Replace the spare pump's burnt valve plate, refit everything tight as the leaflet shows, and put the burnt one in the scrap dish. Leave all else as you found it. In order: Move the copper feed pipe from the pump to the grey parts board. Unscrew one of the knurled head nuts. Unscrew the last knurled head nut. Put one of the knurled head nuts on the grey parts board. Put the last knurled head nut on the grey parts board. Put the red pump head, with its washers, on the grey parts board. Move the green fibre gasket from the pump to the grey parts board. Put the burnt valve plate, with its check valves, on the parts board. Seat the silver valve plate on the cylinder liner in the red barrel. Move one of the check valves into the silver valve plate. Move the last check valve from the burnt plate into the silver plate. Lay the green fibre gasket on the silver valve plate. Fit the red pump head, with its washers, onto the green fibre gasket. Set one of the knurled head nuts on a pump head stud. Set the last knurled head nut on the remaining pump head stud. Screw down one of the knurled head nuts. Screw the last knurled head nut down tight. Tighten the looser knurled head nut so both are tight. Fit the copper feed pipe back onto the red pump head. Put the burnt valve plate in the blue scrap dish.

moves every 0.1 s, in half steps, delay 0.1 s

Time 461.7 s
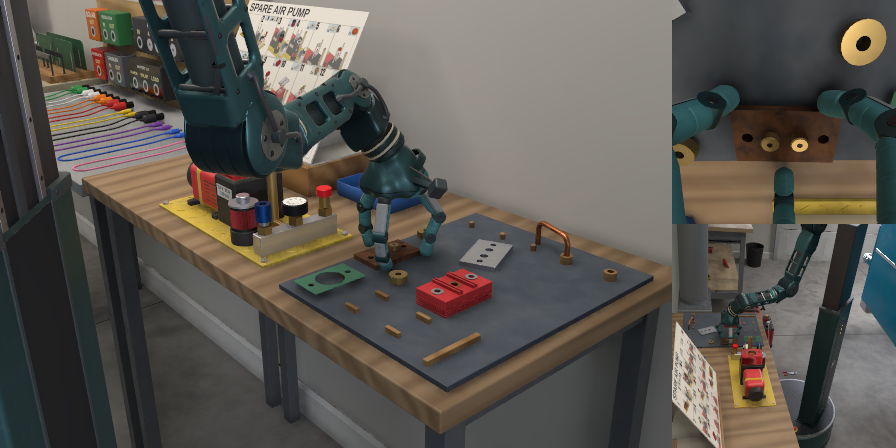C522 R519615502501600500401501488077t500453653i531518653m449529653e474552440

R504480499m507496500
R511462501500498500500m510494500
R537462503500490500500t500502499i501500499m501499500
R564468505500482500500t500500499i501501500m505497500
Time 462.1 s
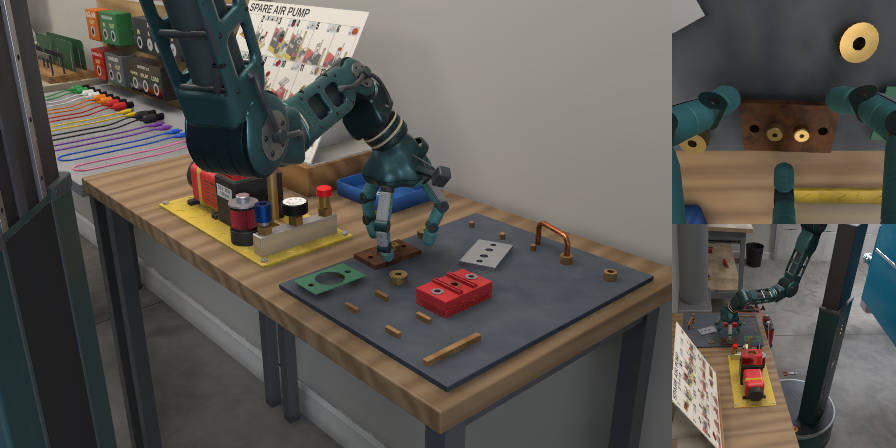C522 R523609502501600500401501484077t500455653i539522652m457525653e475552441

R583478505498476501500
R590488505499474503500t500499500
R594490506501474502500
R592490507502476499500
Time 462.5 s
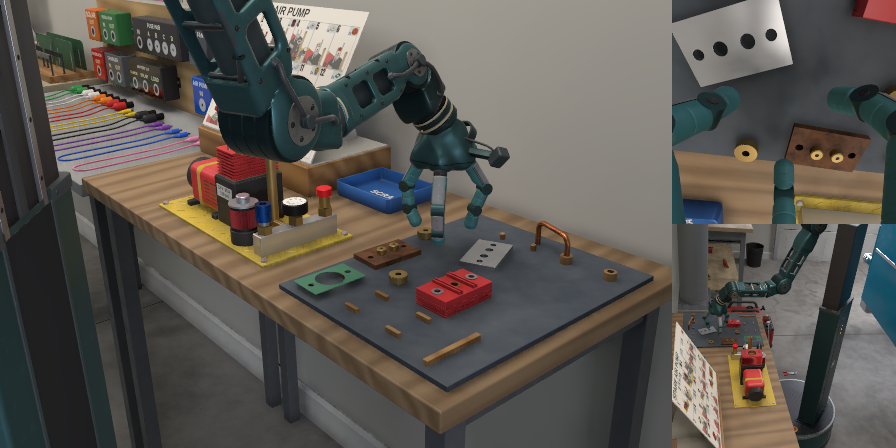C522 R542606503499600499406499466075t500454652i539523653m460523653e486548445

R592490507502476499500
R585490505502476499500
R553492502501484497500
R517498501
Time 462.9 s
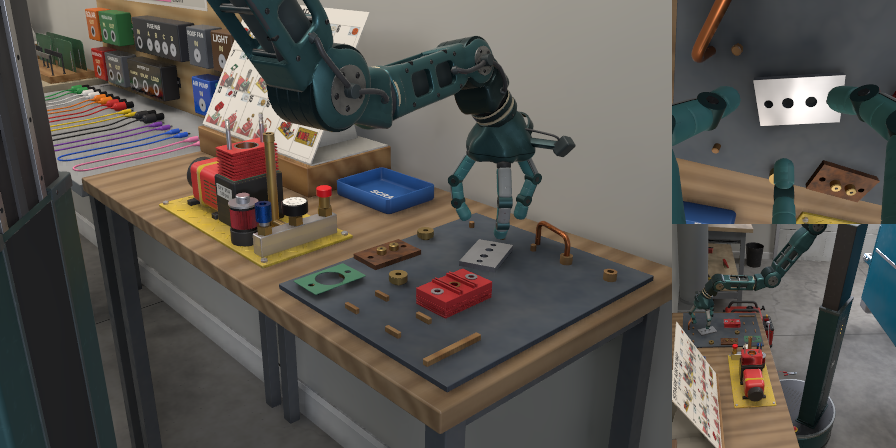C522 R559604504500600500413500451075t500454652i539523653m460523653e497541449

hold
hold
hold
hold
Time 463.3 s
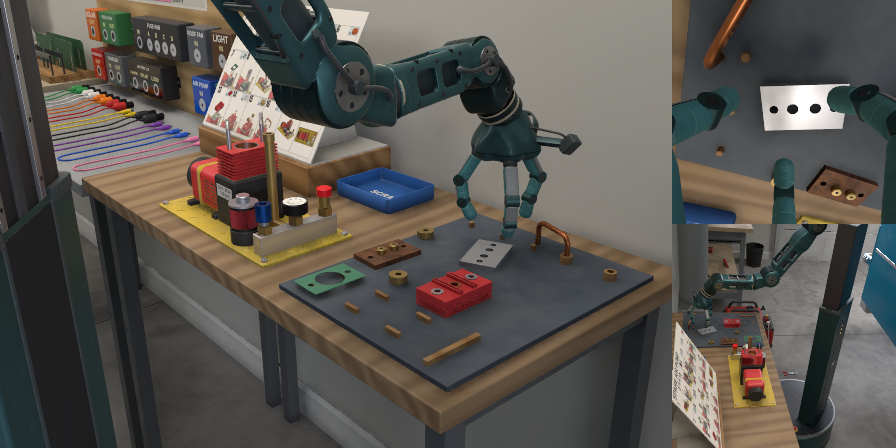C522 R559604505500600500413500451075t500454652i539523653m460523653e497541449

Rt500507500
hold
hold
hold
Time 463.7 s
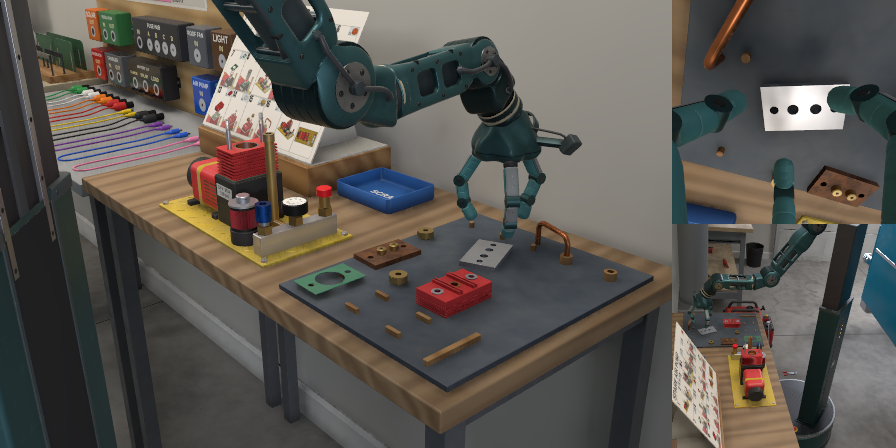C522 R559604505500600500413500451071t500461652i539523653m460523653e497541449

hold
hold
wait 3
R497522499500498500500
R497542499500494500500
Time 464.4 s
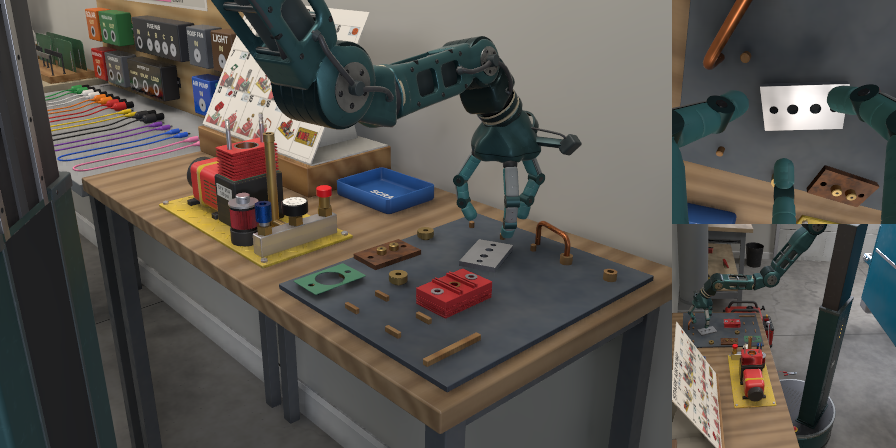C522 R559604505500600500413500451071t500461652i539523653m460523653e497541449

R498540501
R500526500500498500500
R500520500500498500500
R500516500500500500500
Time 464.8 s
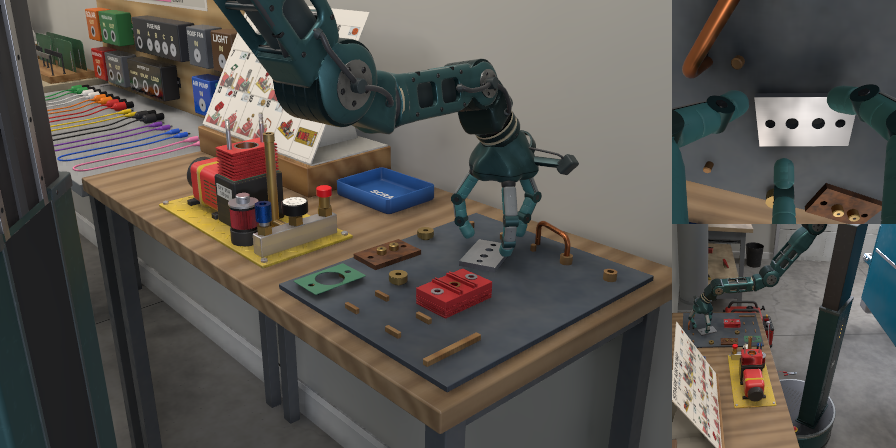C522 R558612504500600500414500449071t500461652i539523653m460523653e498541450

R502510499500510500500
R501506497500518500500
R503502495500526500500
R502500493500532500500
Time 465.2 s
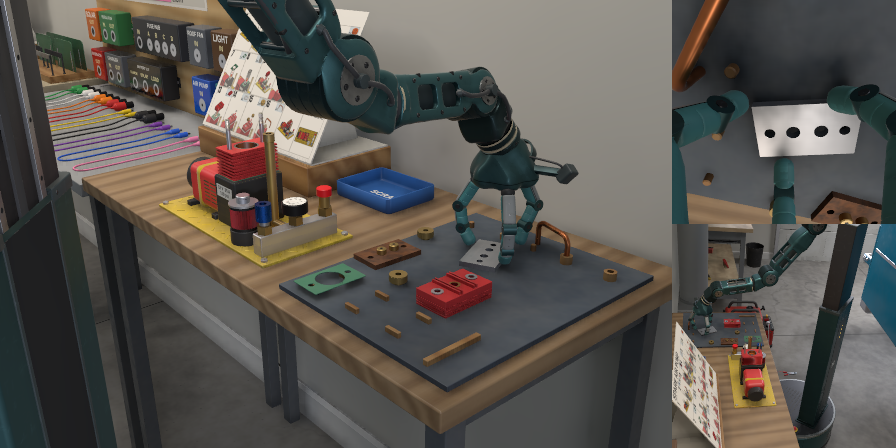C522 R559614504500600500410500457071t500461652i539523653m460523653e498540451

R502500493500534500500
R500500494500536500500i501501500
R500500494500536500500
R502500493499534498500m500500499
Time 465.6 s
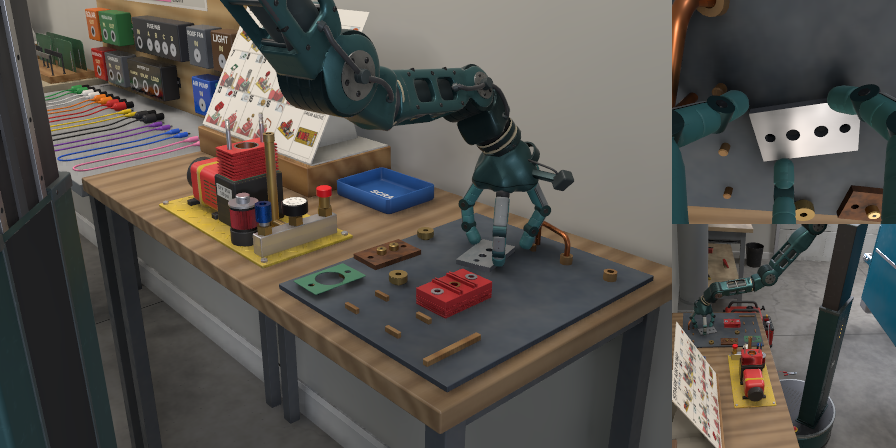C522 R559614503500600500402500482071t500461652i540523653m460523653e498539453

R502500493500534500500
R500500494500532500500
R499500496498520501500m501500500
hold
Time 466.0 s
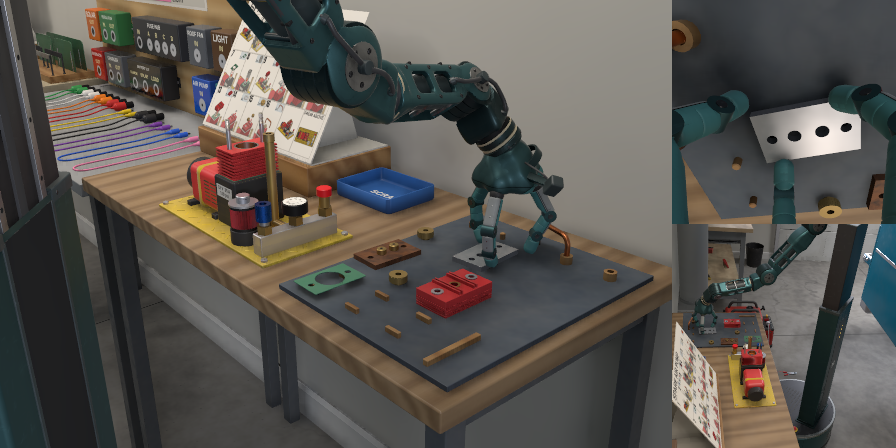C522 R559614501500600501400500506072t500461652i540523653m460523652e499537455

Rm501499501
R500500500500500500500
R500502500500498500500i499500500m501499502
R501502502500488500500
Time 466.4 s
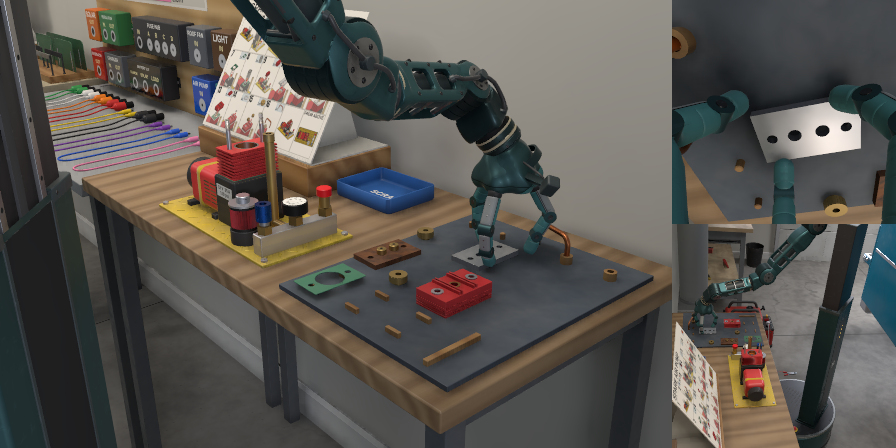C522 R559614501500600500400500507071t500461652i541523653m460523653e499536456

R499502504500474500500
R498502507499468498500m499500500
R498500507499468498500m498501499
R498500507500468500500m498501497
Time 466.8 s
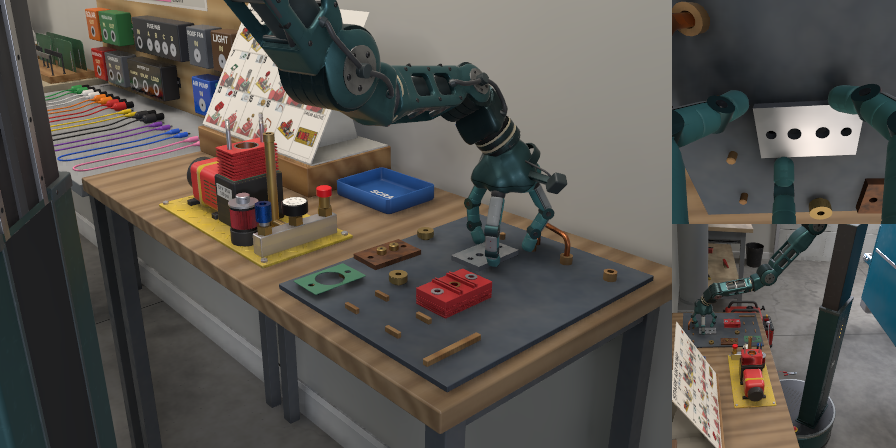C522 R559614503500600500401500485071t500461652i540523653m460523653e498538453

R500500506500468500500m499501498
R500500506500470500500m500500499
R500498506500470500500m500500501
R500500506500468500500
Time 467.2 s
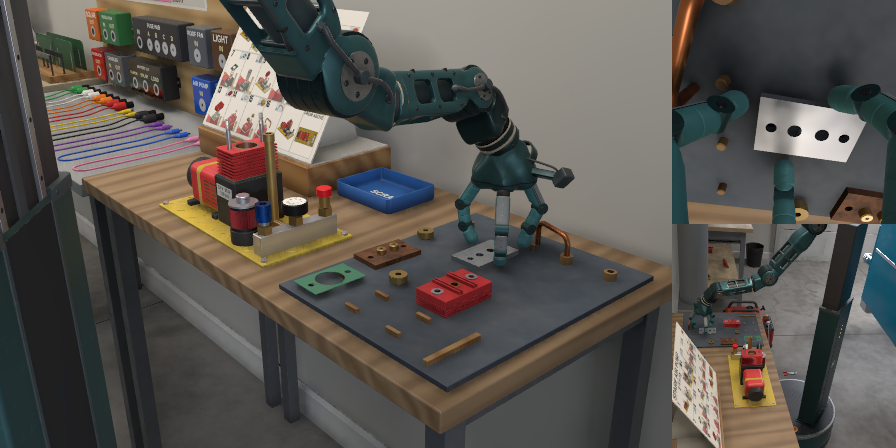C522 R559614504500600500407500462071t500461652i540523653m459523652e498539452

R498500507500470500500
R499500503500482500500
hold
R500500500
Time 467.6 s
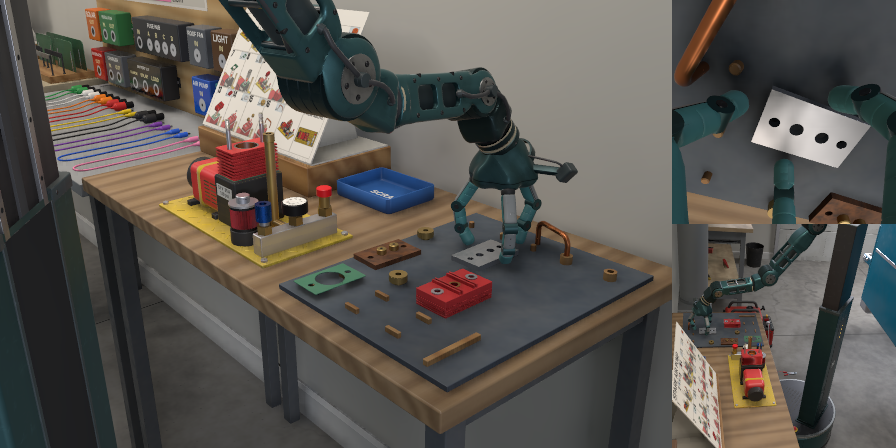C522 R559614505500600499414500449071t500461652i540523653m459523652e498540451

hold
Rt500511500i490494500m509495500
Rt500515500i488493501m512493501
Rt500513500i488493501m512493501
Ri488493500m512493500
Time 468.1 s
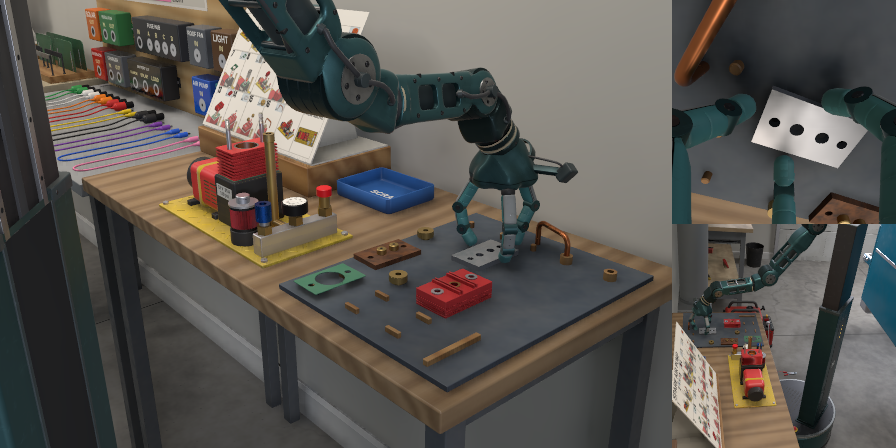C522 R559614505500600500414500450051t500473652i531518653m467519653e498540451

Ri487492498m512493499
Ri486492497m513492498
Rm515492497
Ri486492496
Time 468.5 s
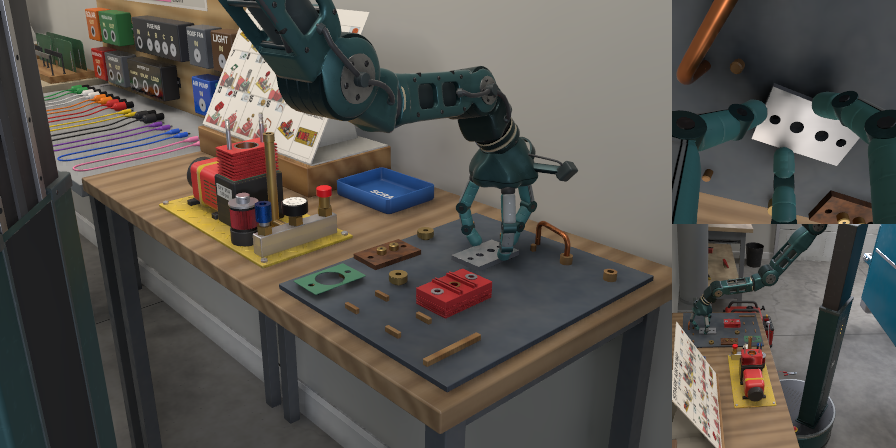C522 R559614505500600500414500450045t500476652i529517655m470517655e498540451

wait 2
R500502500
R500500500
R500498500
R499496498
R499494498
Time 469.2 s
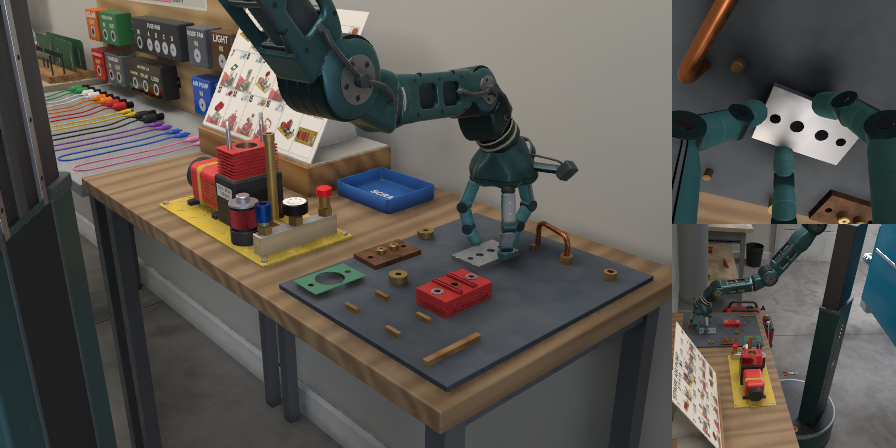C522 R559613505500600500414500450044t500476652i529517656m470517656e498540451

R500492500
R500488500
R500482500
R500480500
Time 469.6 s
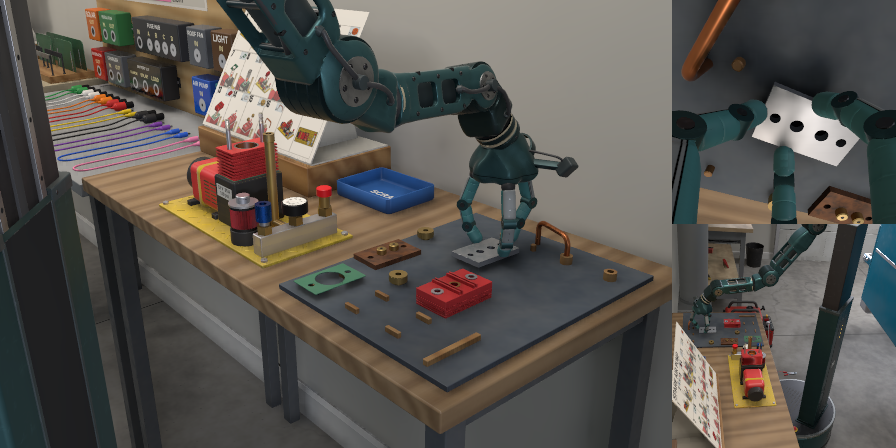C522 R558611505500600500414500450044t500476652i529517656m470517656e497541450

R500480500
R500486500
hold
hold
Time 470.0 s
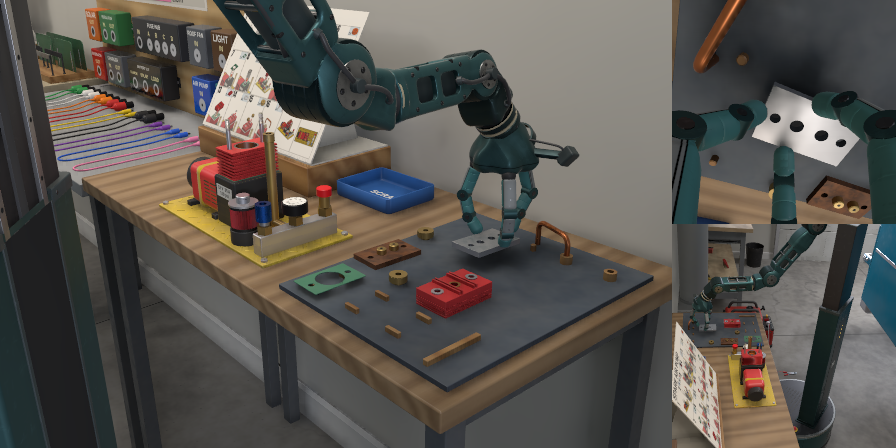C522 R558608505500600500414500450044t500476652i529517656m470517656e497541450

hold
R489476506
R476450512
R452442521
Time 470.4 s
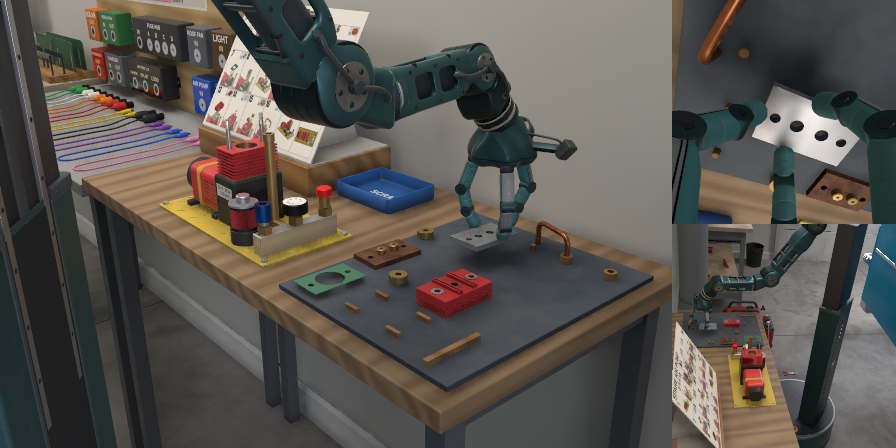C522 R556603506500600500414500450044t500476652i529517656m470517656e495542449

R430444532
R420444538500500500500
R418446538
R420448540
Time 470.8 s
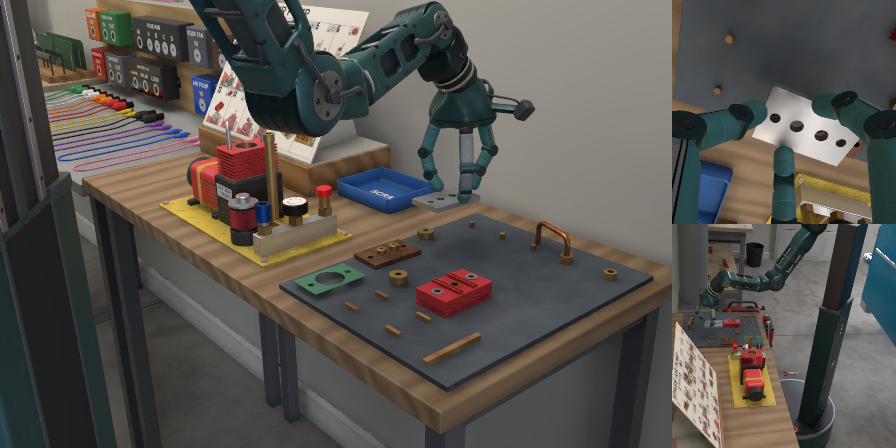C522 R540591514501600500414501450044t500476652i529517656m470517656e487544451

R420448540500498500500
R420446540
R418446538
R418446540501500502500
